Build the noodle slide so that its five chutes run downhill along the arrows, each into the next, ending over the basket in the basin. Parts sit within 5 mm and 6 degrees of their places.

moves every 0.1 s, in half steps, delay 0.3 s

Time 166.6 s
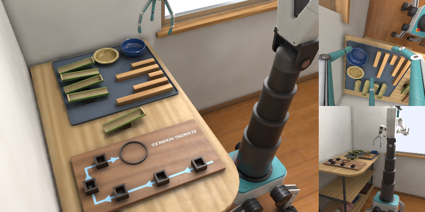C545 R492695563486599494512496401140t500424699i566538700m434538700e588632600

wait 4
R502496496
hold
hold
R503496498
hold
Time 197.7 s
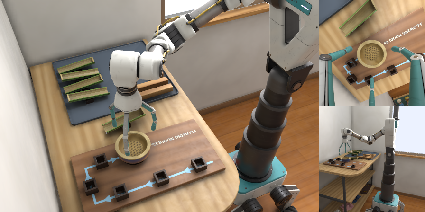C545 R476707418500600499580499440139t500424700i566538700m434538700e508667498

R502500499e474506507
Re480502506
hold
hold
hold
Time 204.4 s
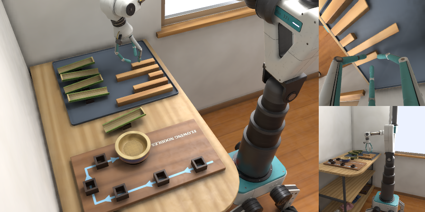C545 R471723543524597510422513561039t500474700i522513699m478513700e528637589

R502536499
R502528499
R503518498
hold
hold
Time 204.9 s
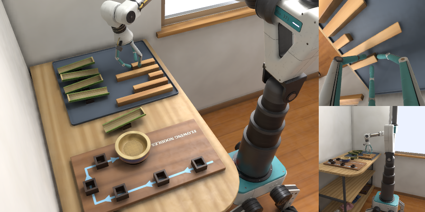C545 R471730543524597511422513561039t500474700i522513699m478513700e527639588

R502500499
hold
R502498499
hold
hold
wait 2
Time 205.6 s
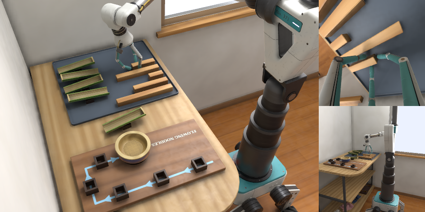C545 R471732542524597511422512561039t500474700i522513699m478513700e527640587

R503496498
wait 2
Rt500505500i497498500m505497500
hold
Rt500505500i497498500m505497500
Rt500505500i497498501m505497500
Rt500501500i496498501m501500500
Rt500502499i499499500m502499499
Rt500506498i494496497m508495497
Rt500510497i491494496m513491495
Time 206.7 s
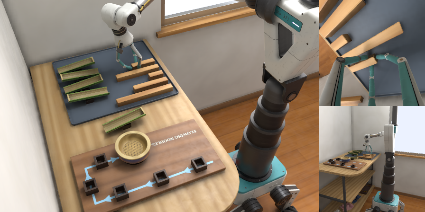C545 R471731542524597511422512561029t500479700i519511700m482511700e527640588

R502492499t500511497i489494496m514491495
R502486499i490495497m512491496
R502470499
R502452499m511489495
R502438499i492495497
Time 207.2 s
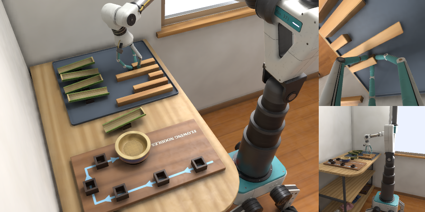C545 R471731542524597511422512561025t500480699i516509699m484511699e527640588

R503430498
R503438498
R503454498
R503472501
Rm510489495
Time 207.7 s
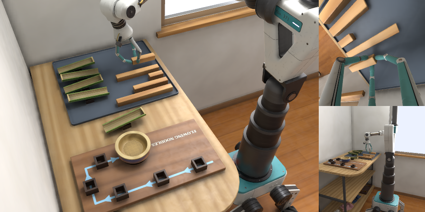C545 R471721542523597511422512561025t500480699i516509698m484510699e528637589

hold
hold
hold
R498492489
R492486477e485502488
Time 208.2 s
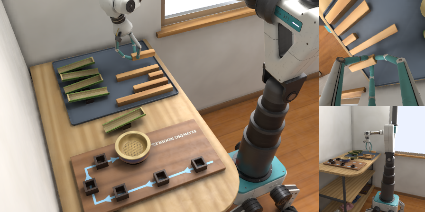C545 R471718543524597511422512561025t500480699i515509698m483510699e528636589

R475476447498500504500e469506474
R460468419495500508500i493496498m510488496
R451462391492500517500
R449458376488500526500
R455458370485500536500
R461460366483500540500i495496498
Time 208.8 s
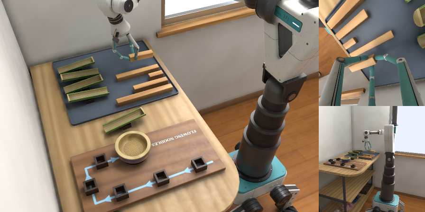C545 R467715534521597509422512561025t500480699i515509698m483509699e522638584

R468464364482500542500
R470466360482500542500
R474468360480502543500
R479470359479502542500e477520467
R482472357479500542500e475522464
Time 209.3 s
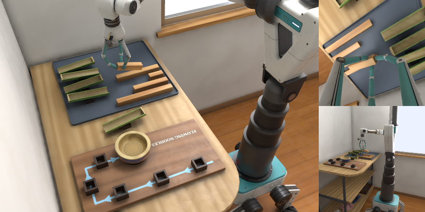C545 R456708509498600500420499560025t500480699i515510698m483509700e517640578

R485474358481500541500i496495498m512489495e471528455
R488474356482500542500e469534448
R490476354480500543500e469542441
R494478354480500543500t499510497i496496499e471548436
R496480353480500543500e470554427
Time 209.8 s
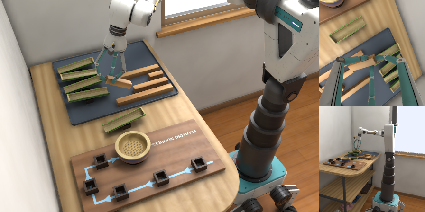C545 R449702480470595488423484562025t500480699i515509698m483509699e511645569

R499482354480500543500e472558416
R500484352480500543500e475562409
R500486352480500543500e481564403
R503488353481500545500e484564397
R505490352481500545500e489564391
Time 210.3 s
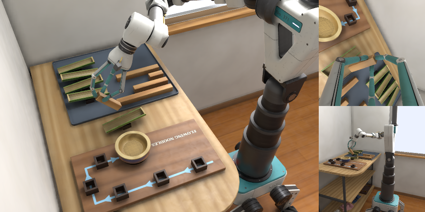C545 R446698451445580477430471565025t500480699i515509699m483509699e504656553

R507492351483500544500e496564386
R507494351480500543500e503562382
R509498351482500542500e508558379
R510504353482500542500e513554380
R511508358484500541500e518546379
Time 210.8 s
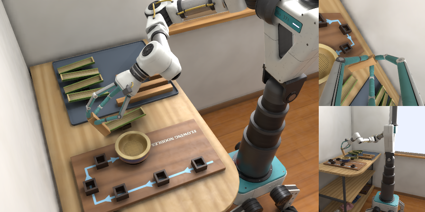C545 R444695422425558469440460569025t500480699i515509699m483509699e502668531

R511514369487500535500e522538386
R511518384488500526500e523530399
R508522409492500517500
R506522435e524526444
R504520462e523528469
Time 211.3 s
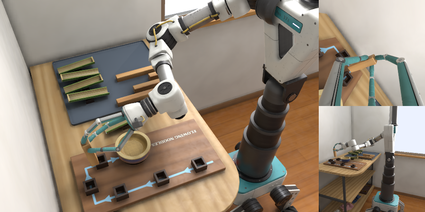C545 R445695394412533465452453575025t500480699i515509699m483509699e505677507

R501512480e521528484
R502506492
hold
Rt499510497i496497499
hold
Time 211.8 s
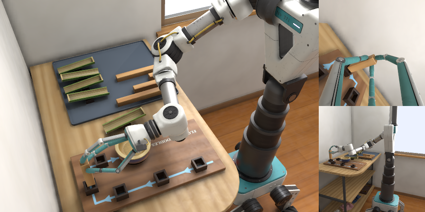C545 R445699383411527464455453576025t500480699i515509699m483509699e509682499

hold
R503502501502500503500
R503506501
R503512501503500505500
R502516499
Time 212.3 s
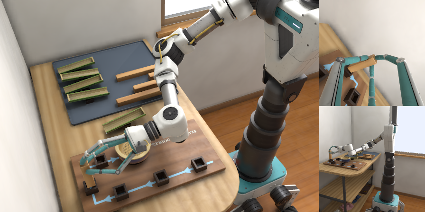C545 R445699383411527464455453576025t500480699i516509699m483509699e509682499

R502522499
R502528499
R503532498
R503534501
R503526501
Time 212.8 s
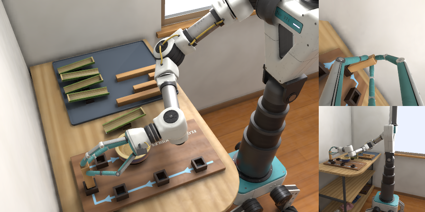C545 R445702383410526464456451575025t500480699i516509699m483509699e511684499

R503516501e501500502
hold
R503502498
hold
hold
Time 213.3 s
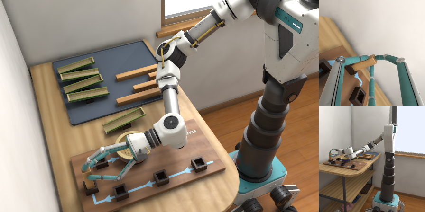C545 R445708383410526464456451575025t500480699i515509699m483509699e512685499

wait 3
Rt500505499i498499499m505494498
Rt500499500i499500500m500500501
Ri501500500m499500500
Rt500498500i501501500m498500500
Rt500498500i502501500m498500499
Rt500497500i503501500m497501500
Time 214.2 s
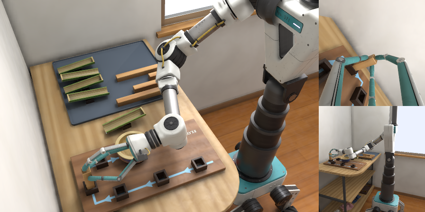C545 R445708383410526464456451575028t500479699i517510699m482511700e512685499

Rt500497500i503502500m497502500
Ri503502500m497502500
hold
Ri502501500
hold
hold
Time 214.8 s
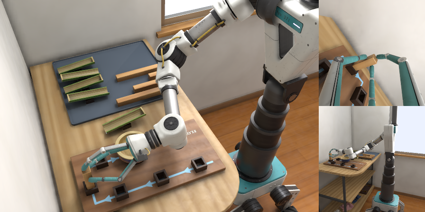C545 R445708383410526464456451575037t500475699i521512699m478513700e512685499

R506494501t500495500i504502500m496502500
R509490503
R520480506
R532470513m499501500
R543462530504500500500
R550458549508498497500e489494545
R551464572520496494500e482484564
